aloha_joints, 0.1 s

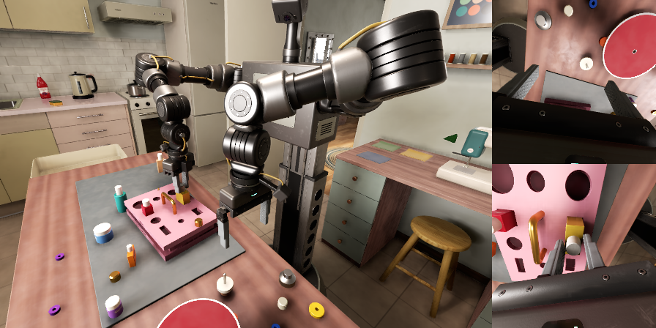R joints 100 14 -115 109 -66 2 71, 468 -115 966, 0 0 -100, -93 -36 0, 31. L joints 112 35 -120 110 -68 11 73, 500 270 1042, 0 0 -100, 100 0 0, 110. Torso joints 811. Base. Camera 788 588 1413, -60 -67 -43, -75 66 2
[1.961, 0.614, -2.097, 1.926, -1.190, 0.200, 1.267, 1.00, 1.743, 0.251, -2.013, 1.897, -1.145, 0.034, 1.246, 0.28, 0.811, 0.000, 0.000, 0.000]

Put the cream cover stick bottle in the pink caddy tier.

[1.961, 0.614, -2.097, 1.928, -1.190, 0.199, 1.268, 1.00, 1.777, 0.264, -1.993, 1.921, -1.163, 0.062, 1.259, 0.28, 0.811, 0.000, 0.000, 0.000]
